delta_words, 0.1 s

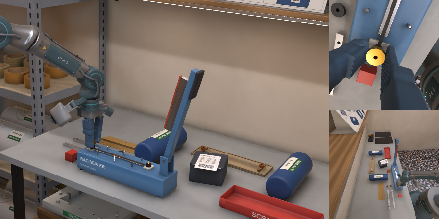R -235 757 1685, -1 100 0, -48 0 -88, 23. Base. Camera 854, 1 34 94, 100 -4 0

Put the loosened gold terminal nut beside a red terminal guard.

R left 2 up 12 cw 1 close 23
